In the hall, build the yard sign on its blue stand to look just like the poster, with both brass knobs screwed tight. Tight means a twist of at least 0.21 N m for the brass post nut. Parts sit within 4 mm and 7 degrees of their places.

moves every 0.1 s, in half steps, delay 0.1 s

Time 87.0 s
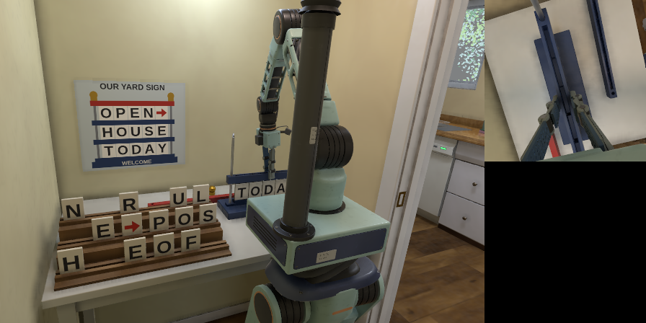C517 R536605549511599505540500408024e536474483

hold
hold
R500504500
R500508500500498502500
R500510500
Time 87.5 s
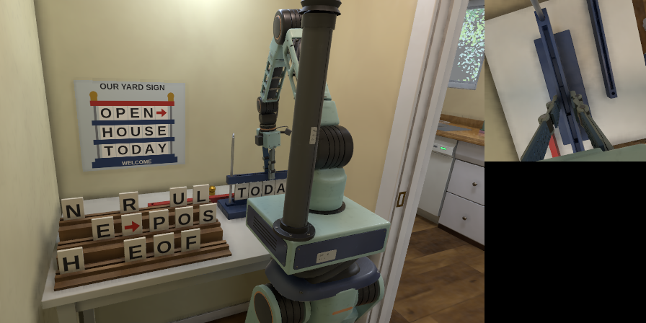C517 R536606549511599505540501408024e536474484

R500510498
R500510498
R500510498
R500510500
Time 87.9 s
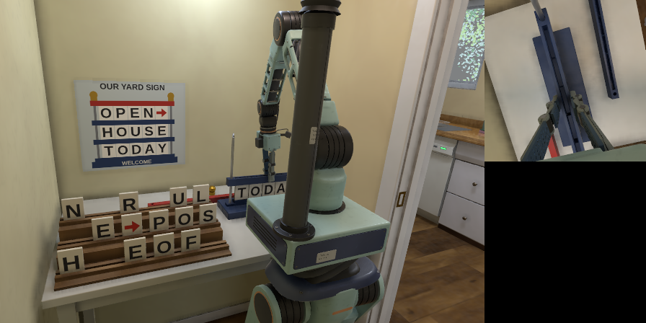C517 R536608549510599505540501408024e536475485

R500506500
hold
hold
R500500500
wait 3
R500500500500500500514
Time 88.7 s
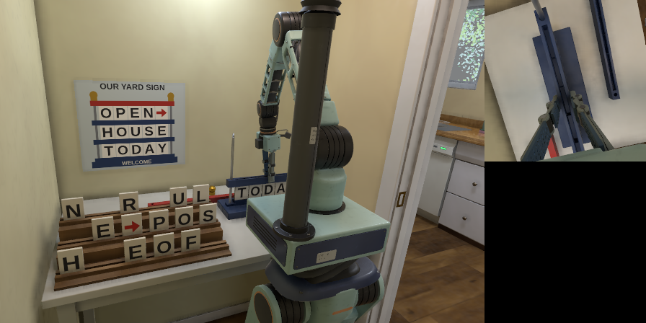C517 R536608549511599505540501408024e536475485

hold
hold
hold
hold
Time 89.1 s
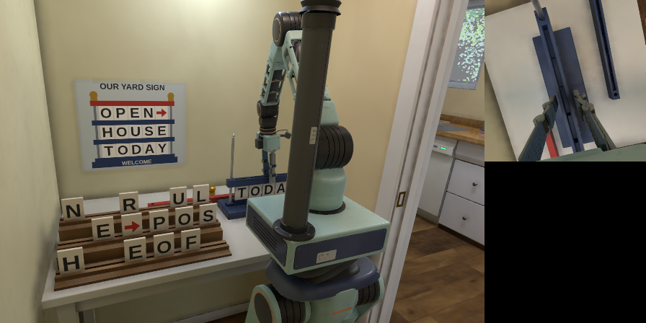C517 R536608549511599505540501408038e536475485

hold
R500480500498500500486
R498454498
R492426488
R481410475
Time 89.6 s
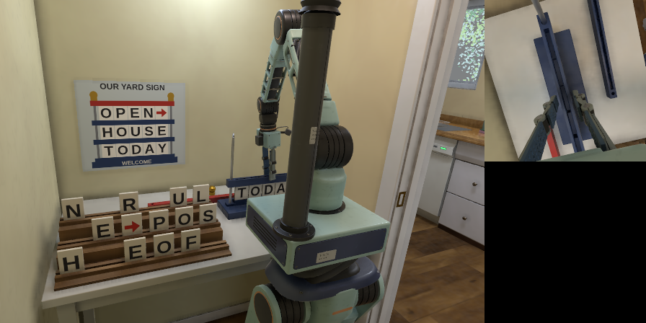C517 R535601549511599505540500408026e538471480

R460432445498500502500
R437466418498500504500
R426490405496500504500
R424498401496500504500
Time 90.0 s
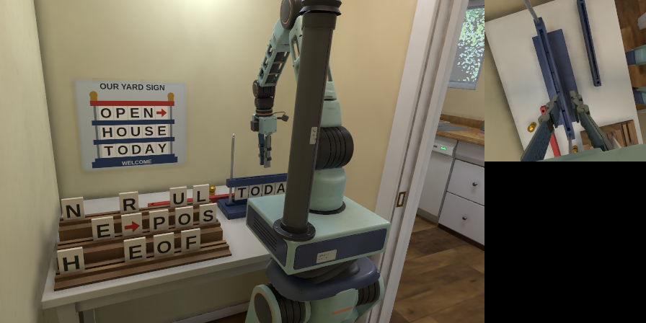C517 R527589538509599505540501408024e539465468

R424500403496500504500
R422502403496500504500
R420504407496500504500
R417508411496500504500
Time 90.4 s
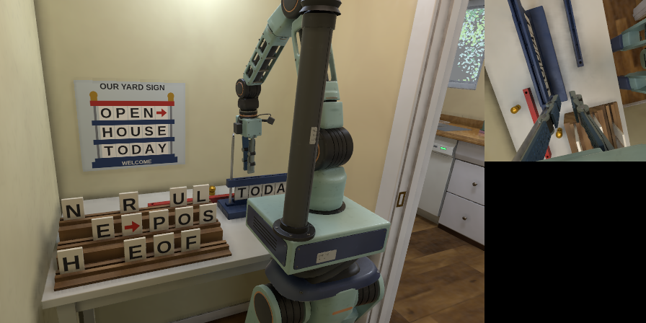C517 R511589516506600503540500408024e539461457

R413510413496502506500
R411512417496502506500
R407514421496500506500
R405516424496500506500
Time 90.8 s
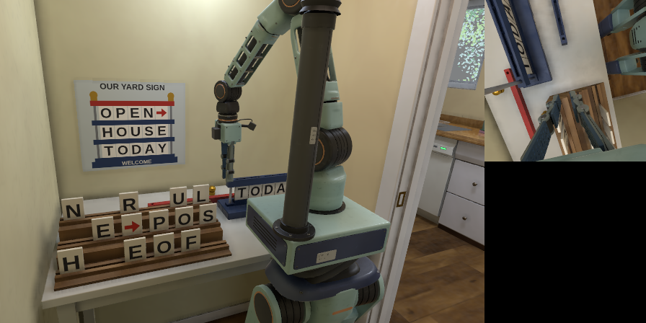C517 R492591497503600502540500408024e536460452

R403516426496500506500
R403516426496500506500
R405516428498500506500e450516492
R403518426498500506500e446518488
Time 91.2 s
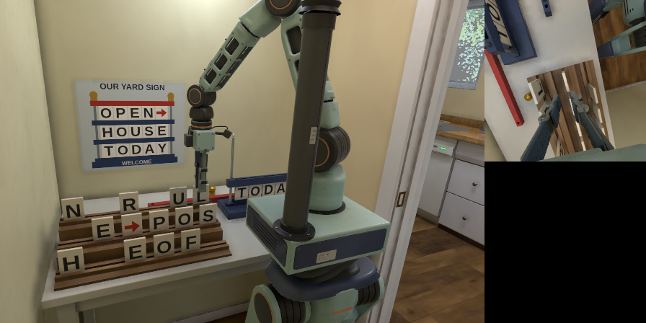C517 R471594480500600500540500408024e527463451

R403518424496500506500
R405516428496500506500
R405516428498500506500
R405516426498500506500
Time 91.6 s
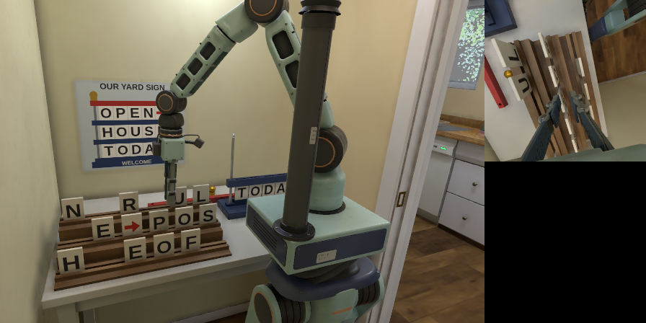C517 R450598463496600498539499408024e514468449

R403516426498500506500
R405516430498500506500
R407518429496500508500
R409518431496500508500
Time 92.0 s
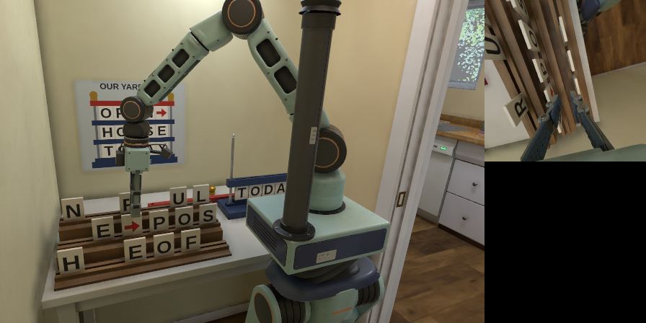C517 R427602444493600496539499408024e498478443

R416518439
R422520447
R424524451e449552468
R428526457
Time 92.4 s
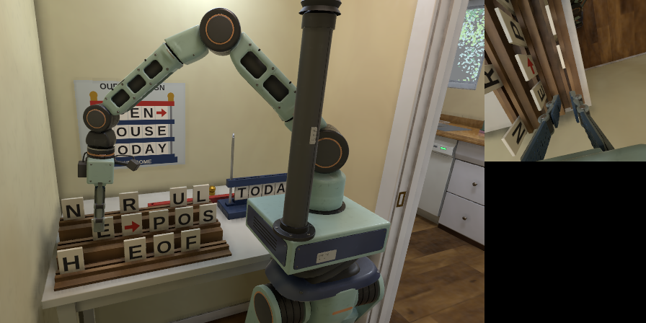C517 R409607430491599495539499408024e486489437

R445522466
R461516477
R480506489
hold
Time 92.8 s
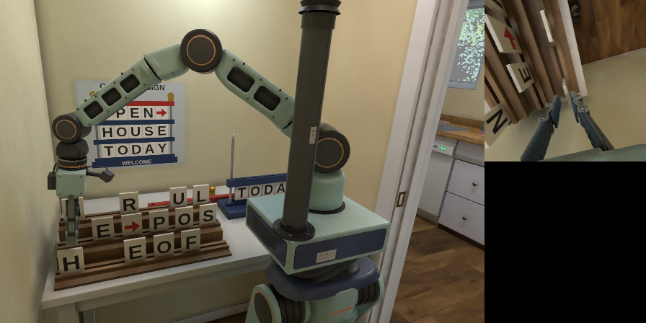C517 R398611423491599495539499408024e480497433

hold
hold
R500500500
hold
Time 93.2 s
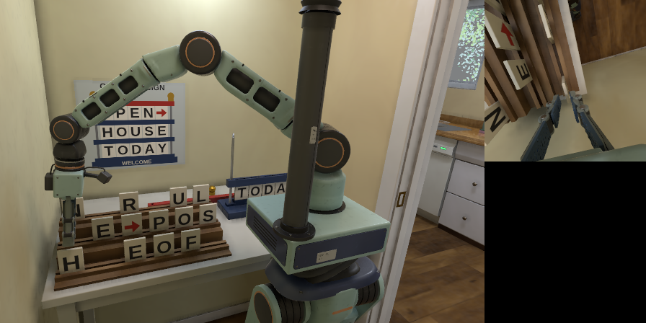C517 R398611423490599495539499408024e480497434

hold
R502514500
R504530500
R506540498502500500500
R506540498
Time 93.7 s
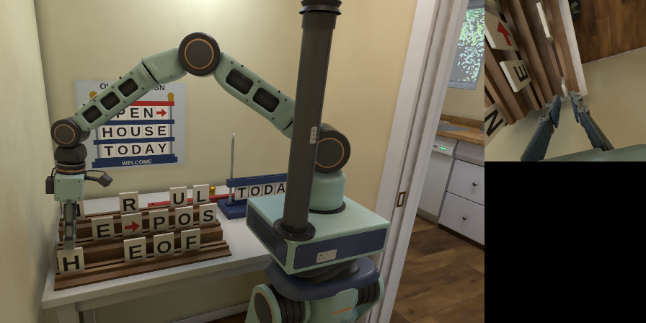C517 R398614423490599495539499408024e479498434

R504536498
R504528500
R502514500
R502504500
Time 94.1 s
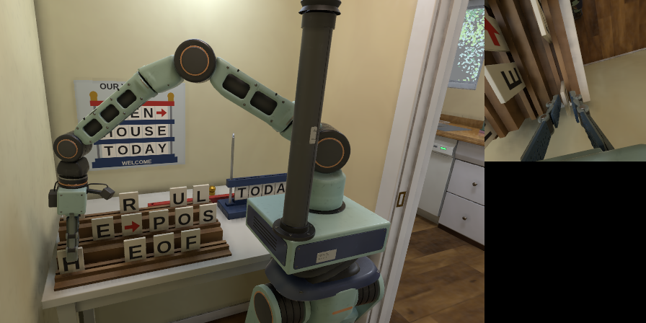C517 R399622423490599496539500408024e477501433

hold
R500500500500498500476
hold
hold
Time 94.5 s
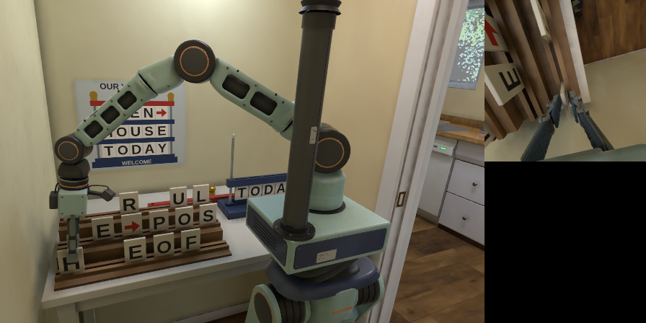C517 R399622423490599496540500408018e477501433

hold
hold
hold
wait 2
R500476500
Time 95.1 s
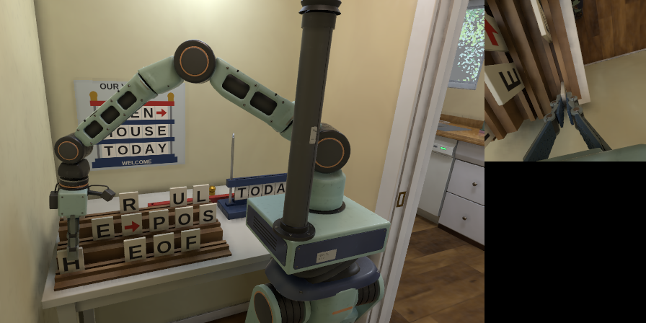C517 R399622423490599496540500408007e477501433

R504448504
R527430519
R552428540
R576440559
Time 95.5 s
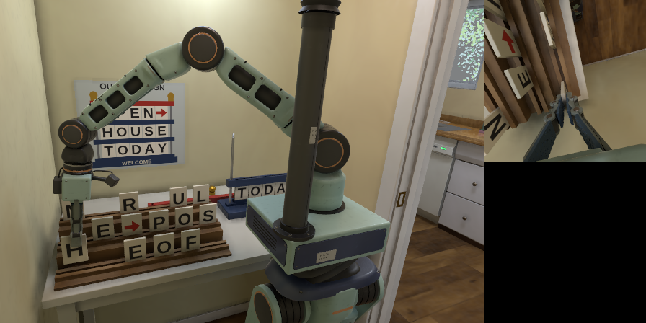C517 R403611426489599496540501408007e481494434

R593454569
R597462572
R597464572
R597464572
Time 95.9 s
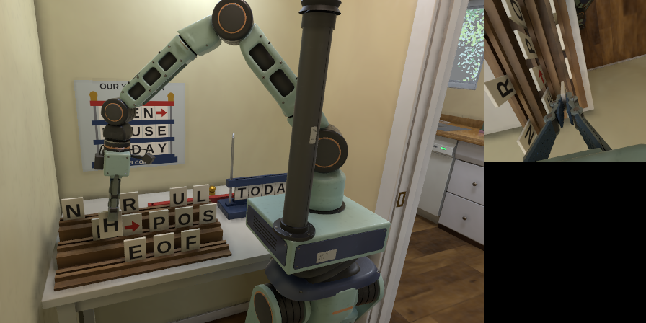C517 R423601441489599496540501408007e497478442

R597464572
R597464574500502496500
R599464574
R597464572
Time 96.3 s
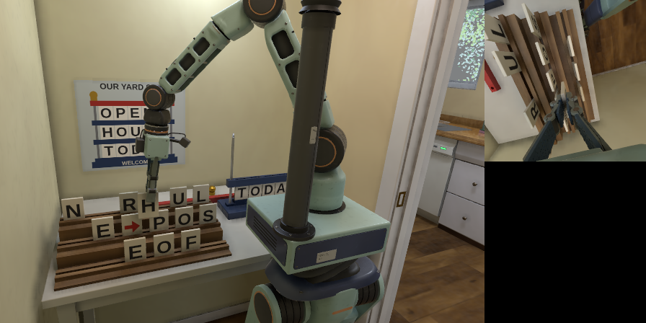C517 R446592459490599496539500408007e519465448

R597464576
R597468578
R595474580
R591482585
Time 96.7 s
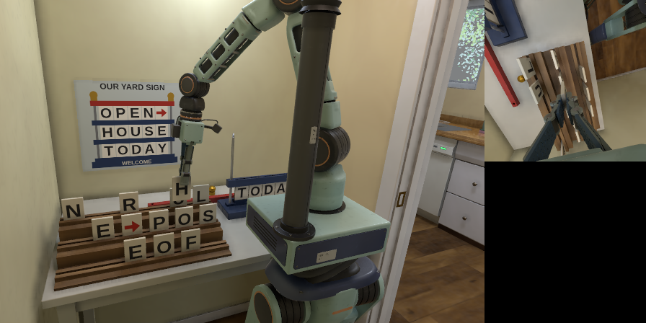C517 R467585477490599496539500408007e535460448

R589486589
R588490591
R586494593
R584498595
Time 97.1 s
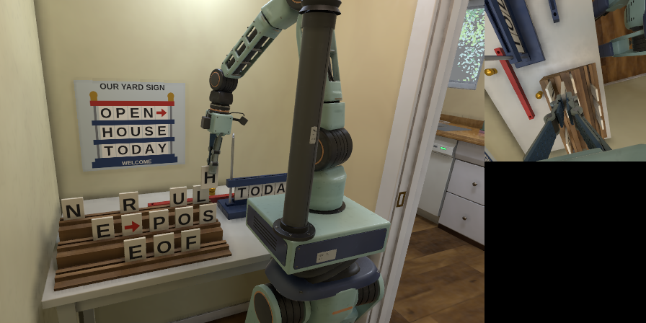C517 R484583494490599496540500408007e540459449

R582500595e501506528
R582500593e497508532
R580500593e499512538
R565504584
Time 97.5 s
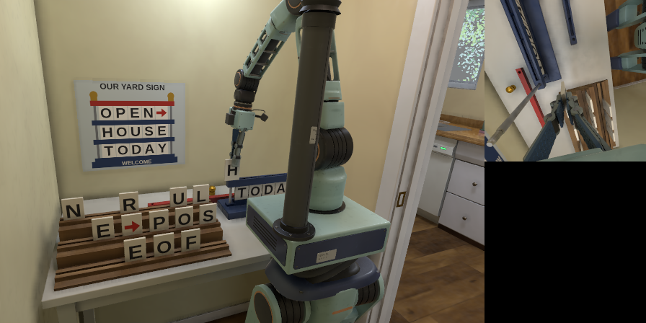C517 R504582517490599496540500408007e541460457

R547508572
R526514565
R512518564
R504518554
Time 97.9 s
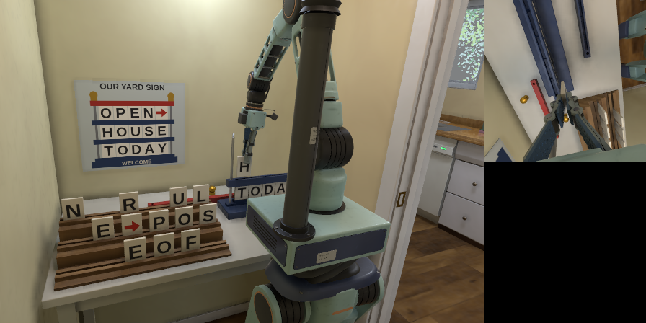C517 R511585533491599496540500408007e539465468

R498516540
R497510522
hold
R500498500500500500500
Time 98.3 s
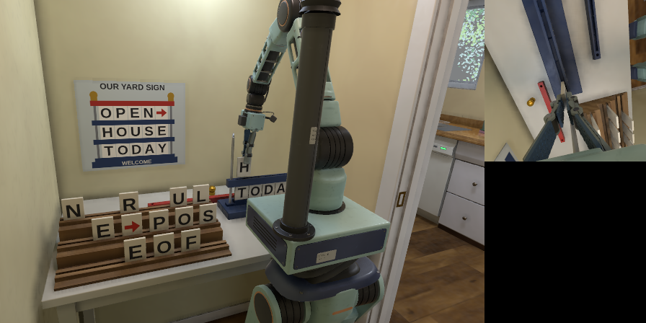C517 R511588539491599496539500408007e538467473

R500498498
hold
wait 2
R498502498
R496504496
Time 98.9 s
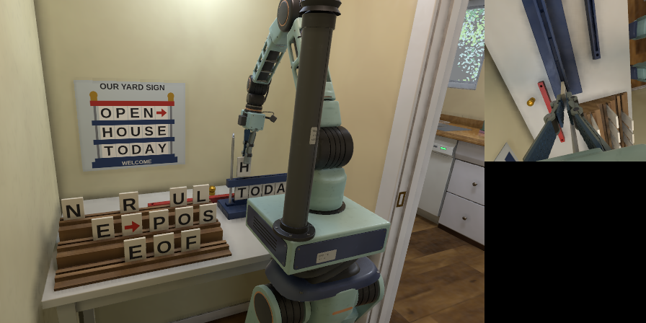C517 R511587538491599496539500408007e538467472

R494506496498498502500
R496508498
R498510500
R500512498
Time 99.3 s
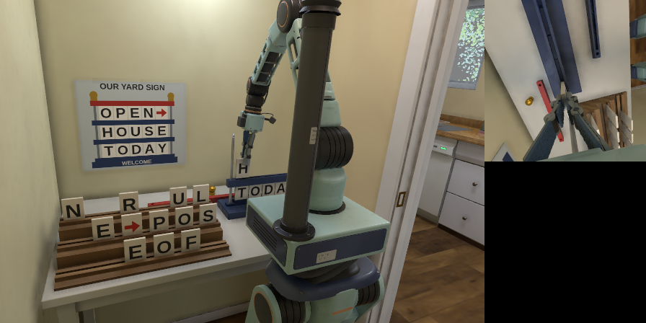C517 R510589538490599495540500408007e538468473

R500512500
R500510500
R500510500
R500510500
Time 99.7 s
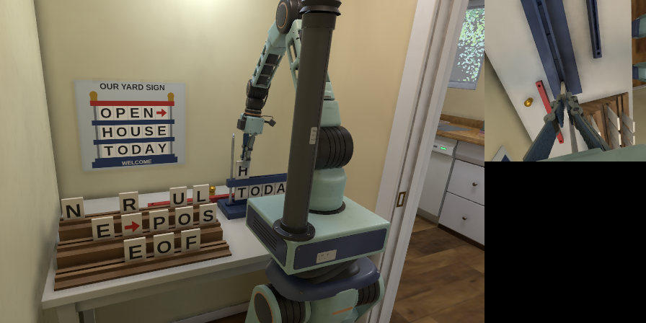C517 R510592538490599495540500408007e537468475

R500510500
hold
hold
R500500502
hold
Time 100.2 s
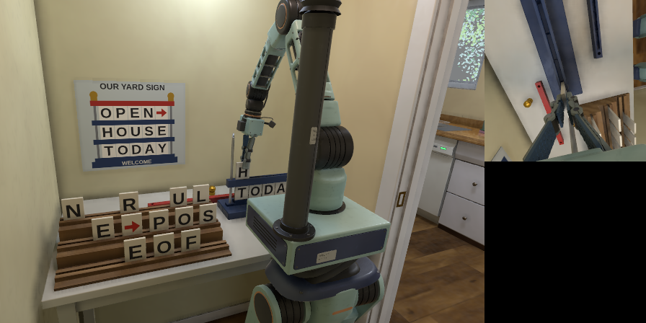C517 R510593538490599495540500408007e537469475

hold
hold
R500500500500500500517
hold
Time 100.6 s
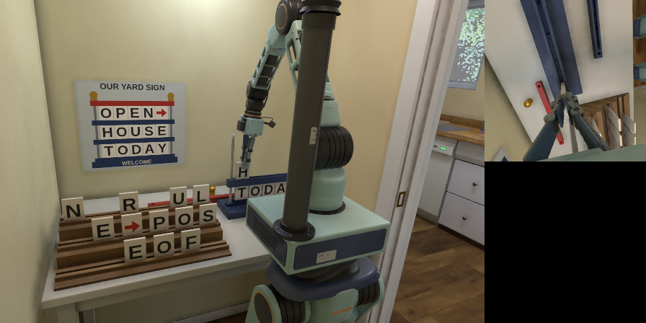C517 R510593538490599495540500408007e537469475

hold
hold
hold
hold
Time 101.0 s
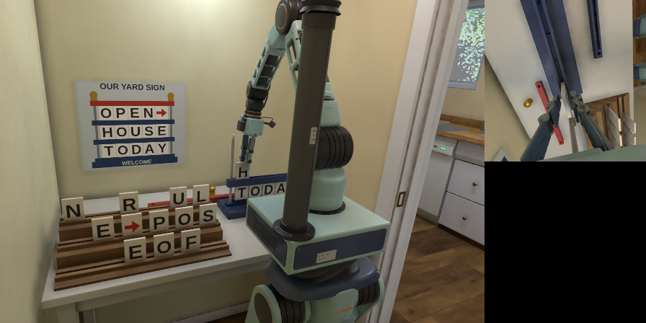C517 R510593538490599495540499408024e537469475

R500478500
R498450498
R500418498
R500396498
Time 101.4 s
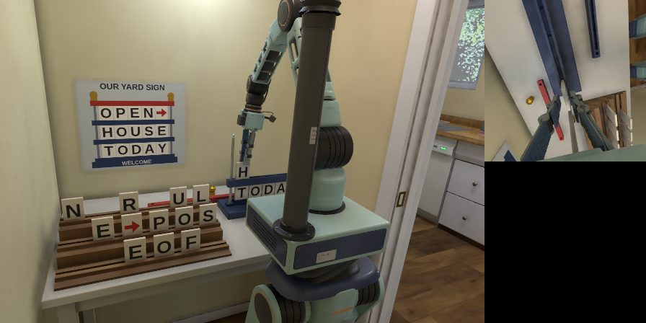C517 R510582538490599495540500408024e539466470

R498382494
R497386480500500498500
R492426442504500490500
R486472406507500480500
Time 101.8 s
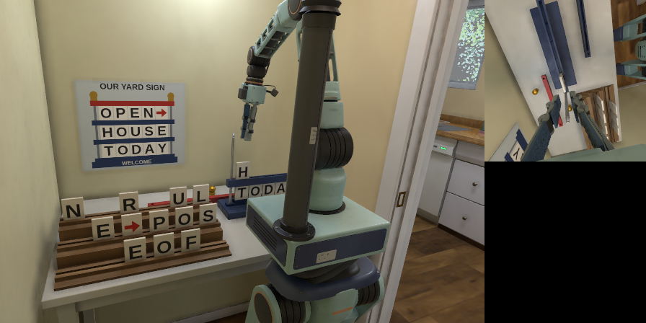C517 R509561534491600497540501408024e543461461

R482514389509500478500
R478538387507500480500
R468550403505500484500
R457554420504500490500
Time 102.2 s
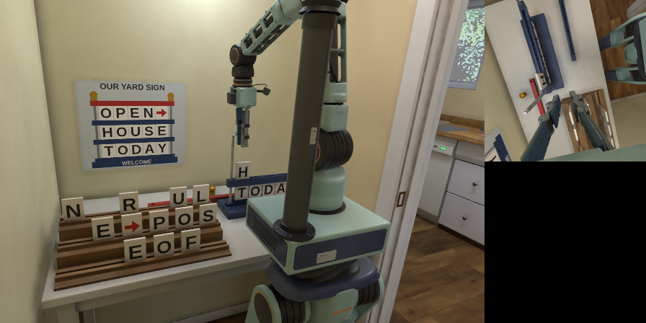C517 R505565510506600503540501408024e547457445

R446554436500500496500
R440554446498500498500
R438554454
R436556454
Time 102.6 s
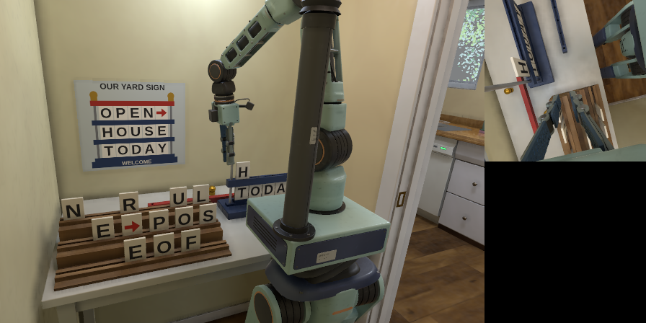C517 R493577497510599505540500408024e543458445

R436554452
R436554452
R436554454
R436554454
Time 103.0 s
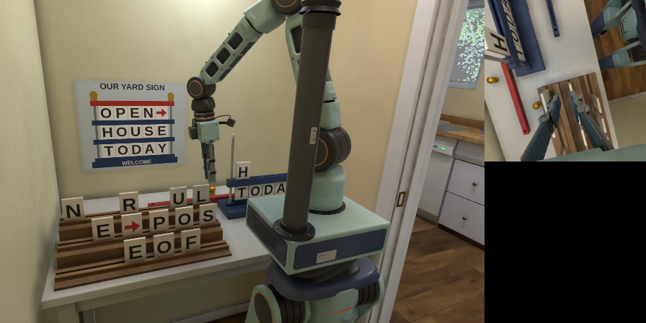C517 R477591485511599504540500408024e528462452

R436554454
R438552456
R451542466
R467528475
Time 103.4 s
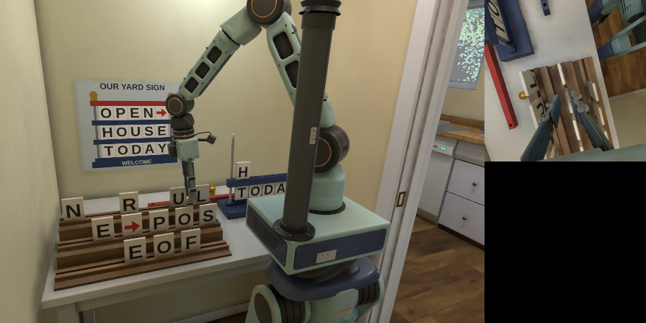C517 R466601476511599504540499408024e518467454

R483514487
hold
hold
hold
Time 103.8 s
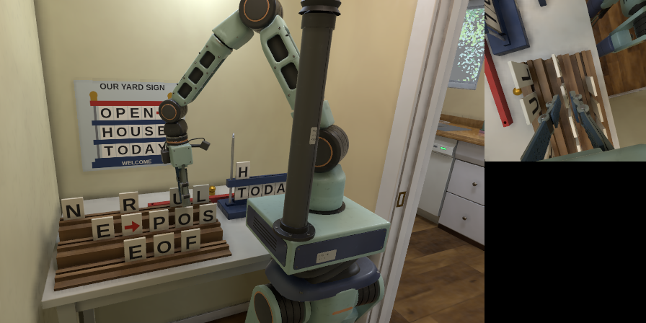C517 R463604474510599504540500408024e513470455

hold
R500514500
R500528502e482510499
R498536502e476514501
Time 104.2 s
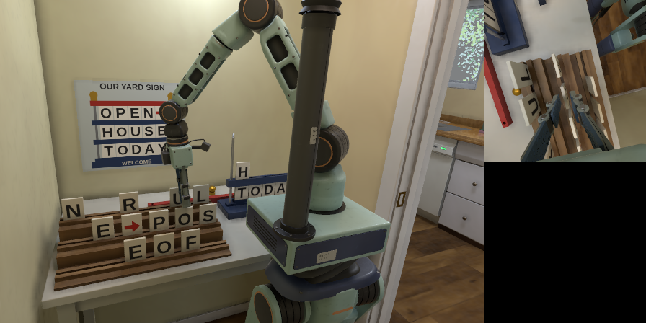C517 R463607474510599504540500408024e511471455

R498536502
R500532502
R500524500
R500512500
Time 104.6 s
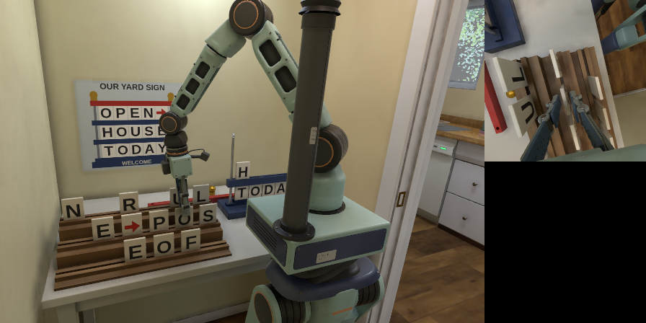C517 R462613474510599504540500408024e507474456

hold
hold
R500500500500500502476
hold
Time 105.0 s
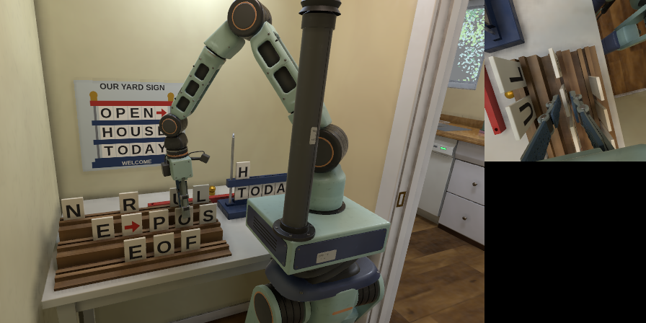C517 R462614474510599504540500408024e506474457

hold
hold
hold
hold
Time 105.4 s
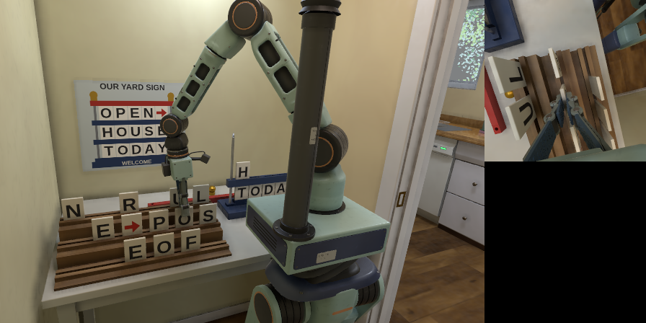C517 R462614474509600504540500408007e507474457

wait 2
R500476500
R500446500
R500414500
R502396504
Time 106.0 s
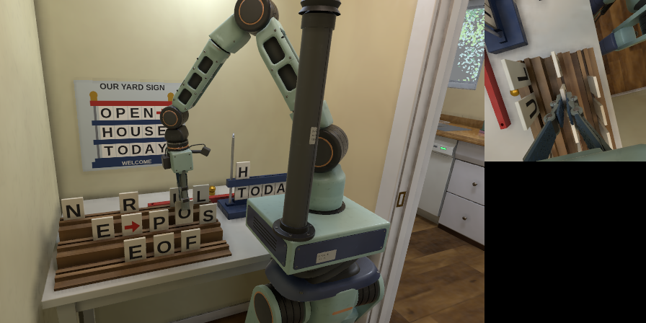C517 R462606474509600504540500408007e510471455

R519390517
R541402536
R566436560
R585476575
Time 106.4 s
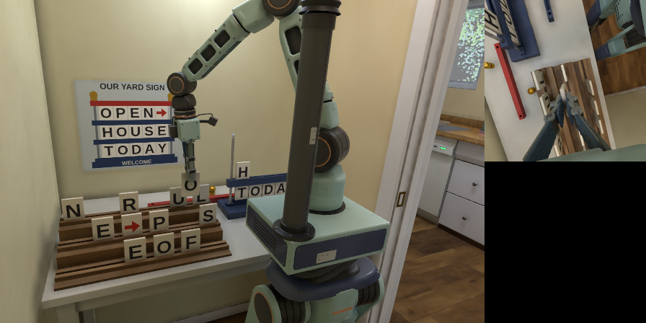C517 R468584480508600504540501408007e526463450

R593498583
R595504582
R595504582502500498500
R593506581
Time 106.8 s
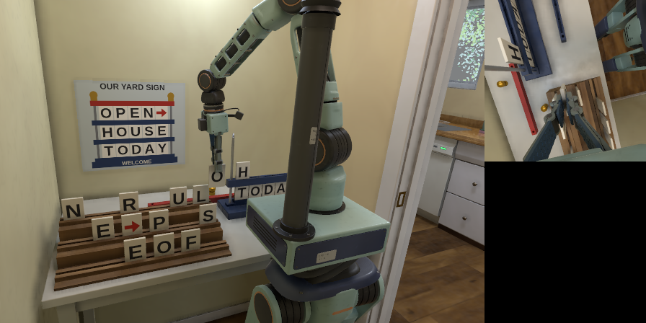C517 R491583500509600504540500408007e537460451

R593506583
R595506584
R595504582
R589504579
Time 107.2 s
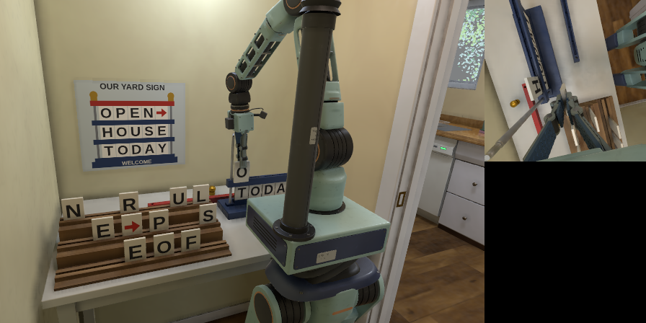C517 R512584519509600504540500408007e541461457

R575506573
R559506568
R535508567
R512510564
